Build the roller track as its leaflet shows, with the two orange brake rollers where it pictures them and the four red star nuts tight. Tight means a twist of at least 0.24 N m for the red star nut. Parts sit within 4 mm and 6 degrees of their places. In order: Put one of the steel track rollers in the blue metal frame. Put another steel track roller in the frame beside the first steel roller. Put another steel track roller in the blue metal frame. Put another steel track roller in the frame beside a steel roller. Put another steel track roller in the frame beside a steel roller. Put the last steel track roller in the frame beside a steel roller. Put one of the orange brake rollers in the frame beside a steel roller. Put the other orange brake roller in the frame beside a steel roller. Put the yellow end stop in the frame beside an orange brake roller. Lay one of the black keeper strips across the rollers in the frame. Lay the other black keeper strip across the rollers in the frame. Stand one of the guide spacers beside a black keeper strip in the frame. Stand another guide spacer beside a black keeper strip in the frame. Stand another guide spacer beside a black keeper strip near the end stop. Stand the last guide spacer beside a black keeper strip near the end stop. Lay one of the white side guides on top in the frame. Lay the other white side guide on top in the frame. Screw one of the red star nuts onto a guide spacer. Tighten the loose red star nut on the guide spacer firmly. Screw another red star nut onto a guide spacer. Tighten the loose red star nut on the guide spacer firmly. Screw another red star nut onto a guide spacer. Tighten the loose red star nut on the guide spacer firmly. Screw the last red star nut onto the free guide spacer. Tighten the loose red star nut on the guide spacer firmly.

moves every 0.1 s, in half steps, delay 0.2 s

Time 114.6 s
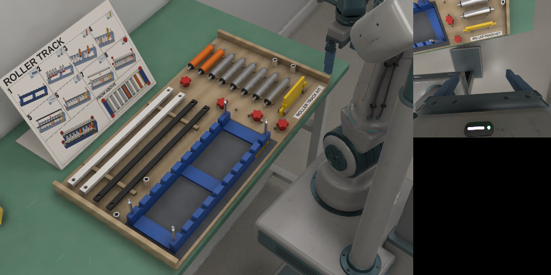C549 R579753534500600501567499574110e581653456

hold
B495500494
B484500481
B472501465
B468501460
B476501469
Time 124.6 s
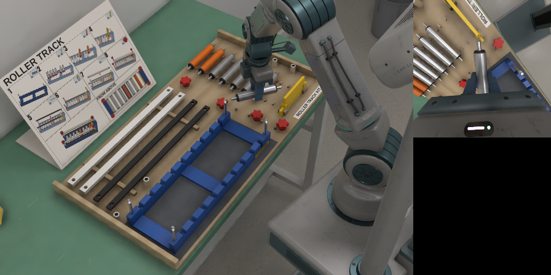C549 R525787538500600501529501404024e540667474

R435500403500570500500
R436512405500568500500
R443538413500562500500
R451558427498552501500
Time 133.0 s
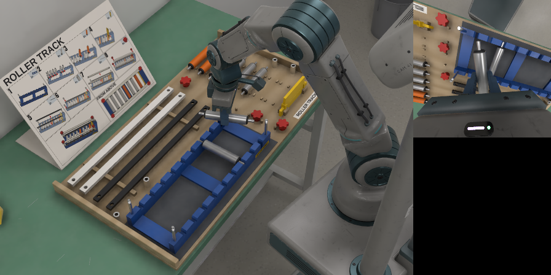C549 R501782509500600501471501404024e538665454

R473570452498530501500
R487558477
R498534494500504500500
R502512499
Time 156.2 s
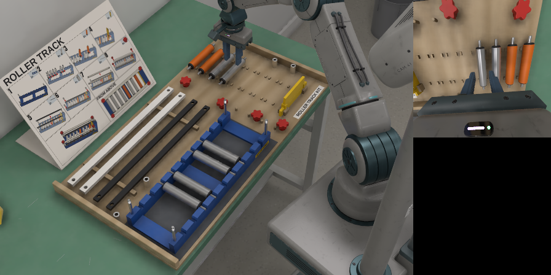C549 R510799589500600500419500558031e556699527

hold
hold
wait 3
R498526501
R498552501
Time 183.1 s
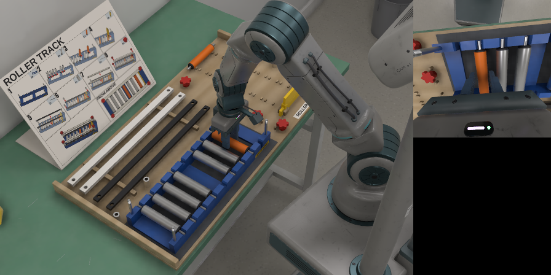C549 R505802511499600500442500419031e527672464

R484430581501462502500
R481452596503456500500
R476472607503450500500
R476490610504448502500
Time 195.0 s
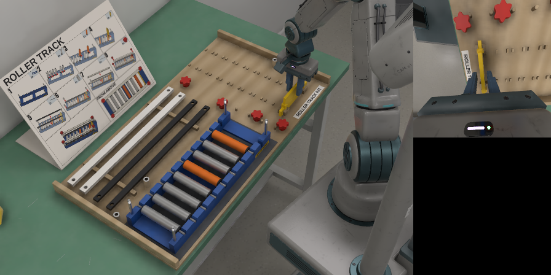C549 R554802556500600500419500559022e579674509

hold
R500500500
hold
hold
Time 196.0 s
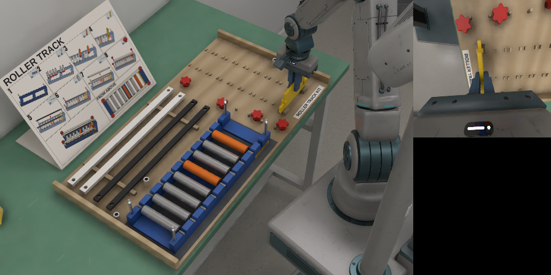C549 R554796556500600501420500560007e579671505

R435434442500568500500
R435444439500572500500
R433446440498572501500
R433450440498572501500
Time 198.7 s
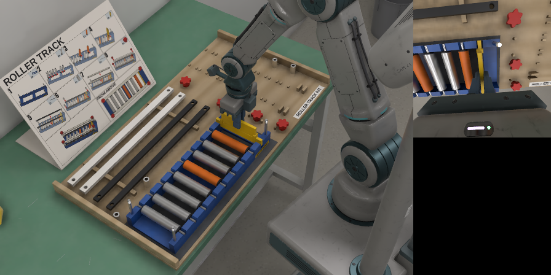C549 R511797519500600501558499581007e552666487

hold
hold
R500500500500502500515
hold
hold
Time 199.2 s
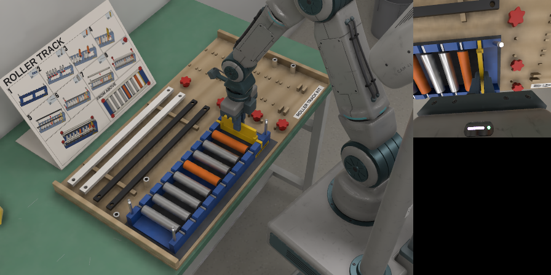C549 R511798519500600501558499581007e551667488

hold
R498482501500498500500
R496450501500494500500
R485436504500480500500
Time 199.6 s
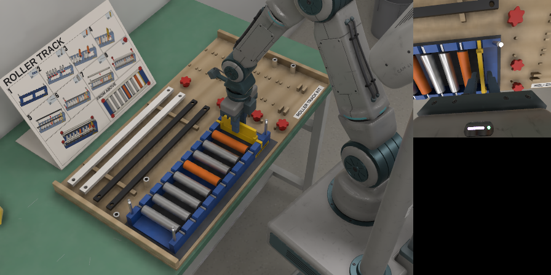C549 R511798519500600501559499581022e551667488

R469450512500458500500
R451478518499438498500
R445496520499432498500
R445506517500430500500
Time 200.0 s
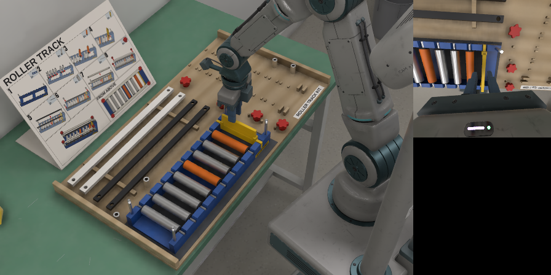C549 R507788520500600501542499591022e555664484

R446510519500430503500
R446514519498430501504
R446516519500432500500
R445518517500432500500
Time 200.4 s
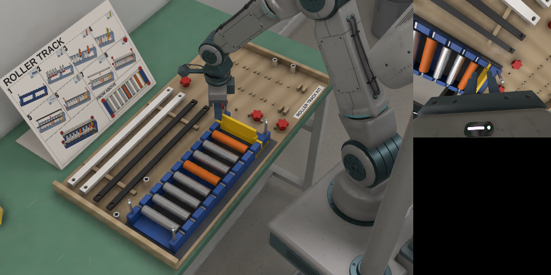C549 R497788523500600501501499600022e552668491

R446516519501430502500
R448518520501430502500
R448522518501432502500
R453526514500442500500
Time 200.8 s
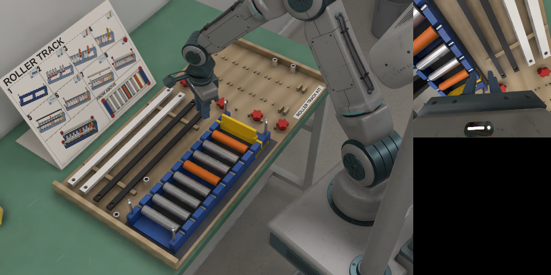C549 R485792528500600501449499586026e547675500

R464530513500456500500
R479526509500472500500
hold
R497502500501496502500
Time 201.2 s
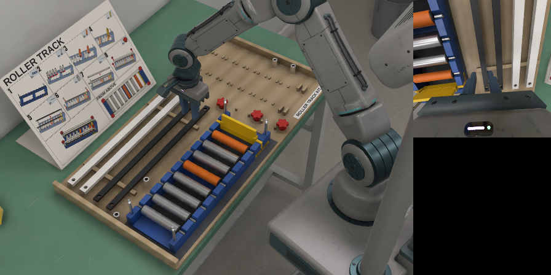C549 R478797531500600500423500564026e542684507

hold
R500500500
hold
hold
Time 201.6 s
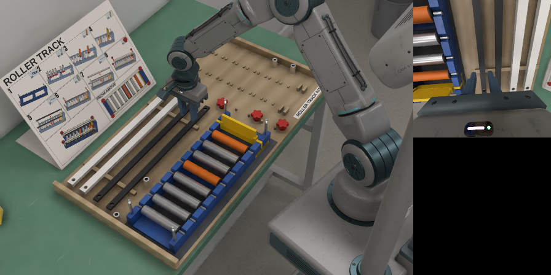C549 R476799531500600501419499559026e541685508

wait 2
R482500473
R461500447
R443500420
R439506415
R444522422
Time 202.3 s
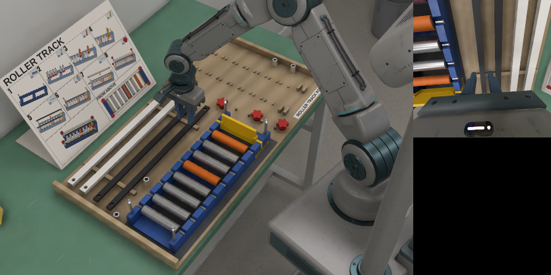C549 R473799526500600501419499559026e539685506

R454540437
R473548462
R491544485
R499526498
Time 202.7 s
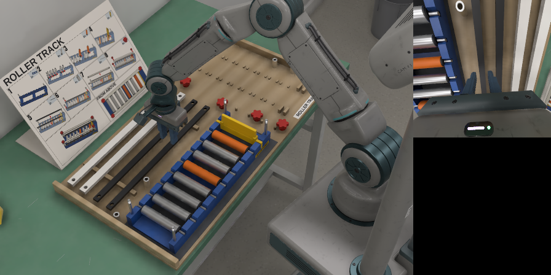C549 R462803511500600501419499559026e529688500

hold
hold
hold
hold
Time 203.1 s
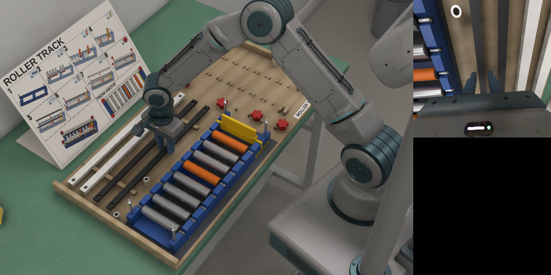C549 R460809509500600501419499559026e525692500

R500500500500500500474
hold
hold
hold
hold
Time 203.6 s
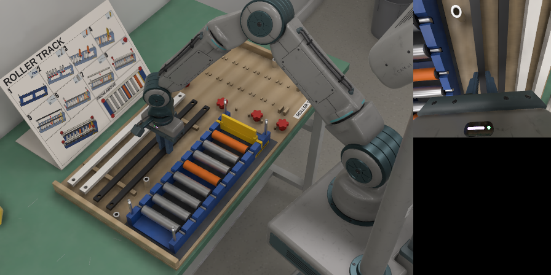C549 R460809509499600501419499559015e525692500

hold
R501468502
R504434499
R514404489
R528400478
R550412464499500498500
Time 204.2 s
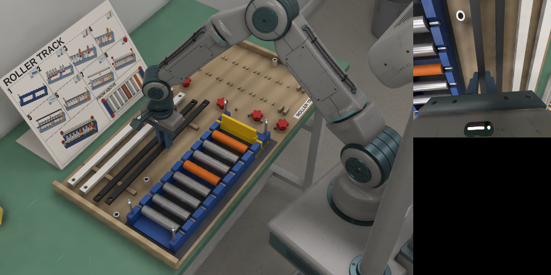C549 R461800509499600501419499559015e528688499

R570430450e569434464
R586454438
R591470435499500498500
R594484432498500497500
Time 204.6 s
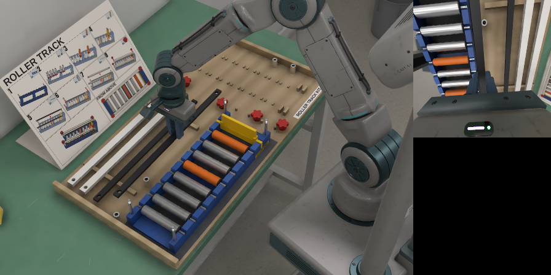C549 R471784501499600501419499559015e540675493

R594490432
R594496432
R589500436499500498500
R569510449
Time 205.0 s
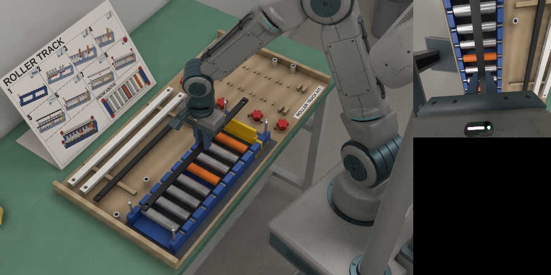C549 R490781487500600500419500559015e552664482

R547520466
R522518486
R509508495
hold
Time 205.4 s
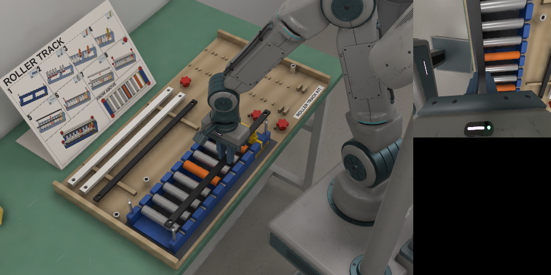C549 R502784478501600500419501559015e560659473

hold
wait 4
R499506498501500502500
R499512498502500503500
R500518500
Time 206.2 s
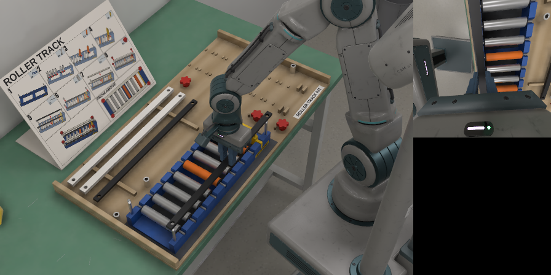C549 R503784478501600500419501559015e560659473

R500520500
R501530502
R500542500
R500552500
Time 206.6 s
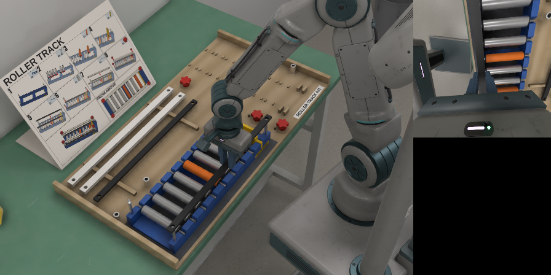C549 R502788478500600501419499559015e558660474

R500554500
R500546500
R500534500
R500516500
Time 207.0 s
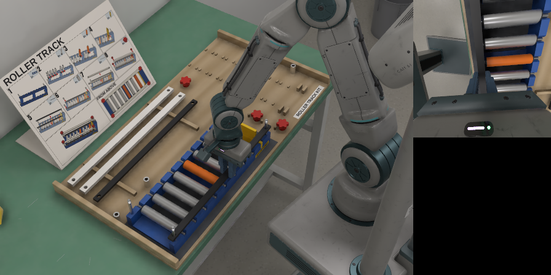C549 R502797478500600500419500559015e550664479

hold
hold
R500500500500500500515
R500500500500500500511
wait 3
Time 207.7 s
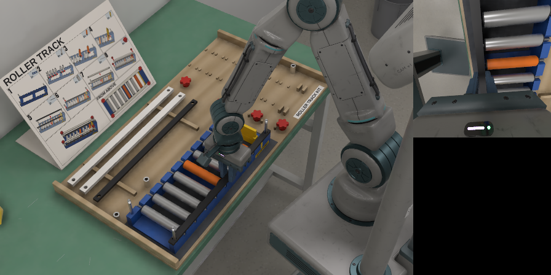C549 R502801478500600500419499559015e546666480

hold
R496488505
R491464515
R478456537
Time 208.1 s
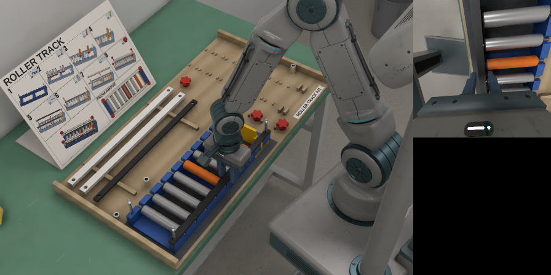C549 R502801478500600500419500559026e546666480

R462466565
R448484586
R442492595
R444496594
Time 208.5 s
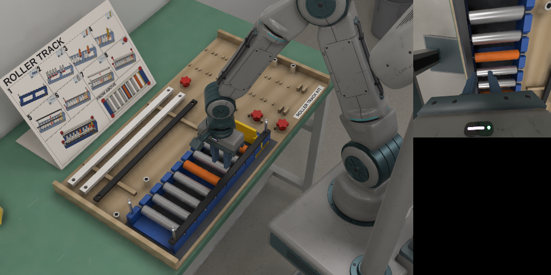C549 R497794487500600501419499559026e550665482

R444496594
R444496594
R444494594
R444494594
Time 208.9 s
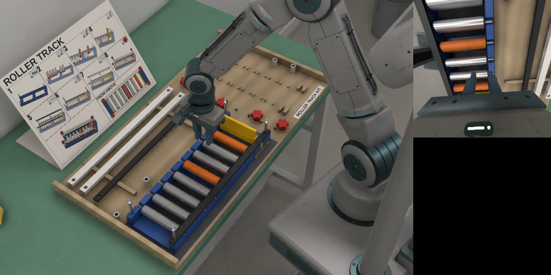C549 R486793506500600500419500559026e547671493

R443496593
R444504591
R447514589
R457526571
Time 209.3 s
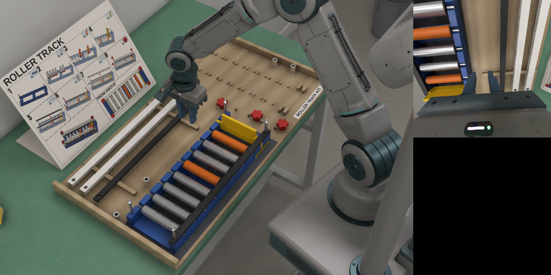C549 R475792525500600500419500559026e543680503

R472536545
R486532521
hold
hold
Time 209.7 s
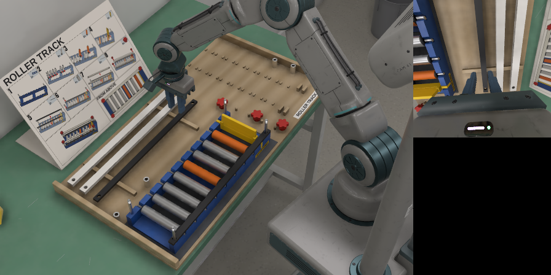C549 R468797537500600500419500559026e537691510

hold
hold
R500500500
hold
hold
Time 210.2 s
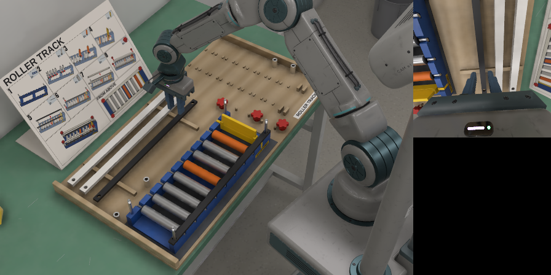C549 R467799538500600501419500559026e536692511

R482500473
R461500447
R443500420
R439506415
R444522422
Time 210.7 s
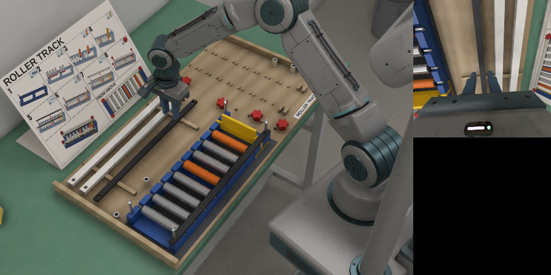C549 R464799533500600501419499559026e534692509

R453540436
R472548461
R489544486
R502528499
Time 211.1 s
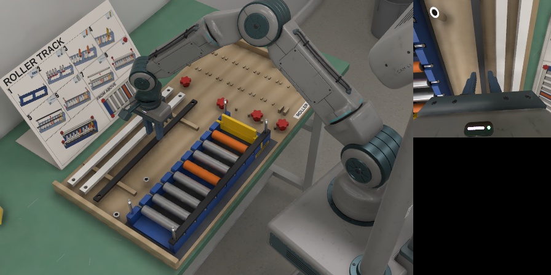C549 R451804517500600501419500559026e524695503

hold
hold
hold
hold
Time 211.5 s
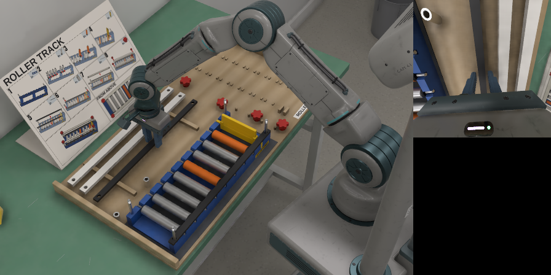C549 R451809516500600501419500559026e521699503

R500500500500500500474
hold
hold
hold
hold
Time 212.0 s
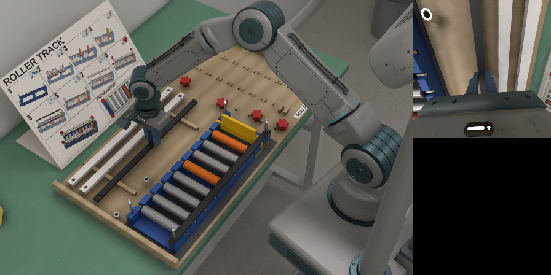C549 R451809516500600501419499559015e521699503

hold
R506474495
R516446488
R534426476e544440488
R550426464499500498500e553432484
R563430457e559428475
R568434450e560428466
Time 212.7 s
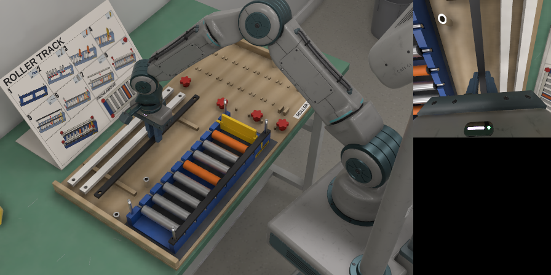C549 R454800513500600501419499559015e526692501

R570440450498500497500e560434463
R567448453
R553472461
R538492471
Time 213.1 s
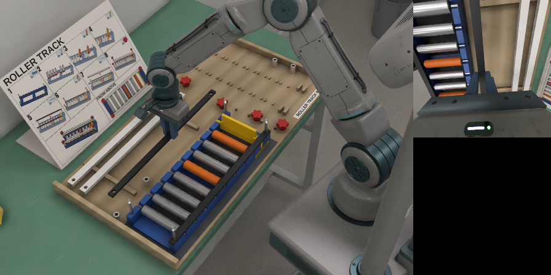C549 R467787504500600501419500559015e538677495

R519504485
hold
hold
hold
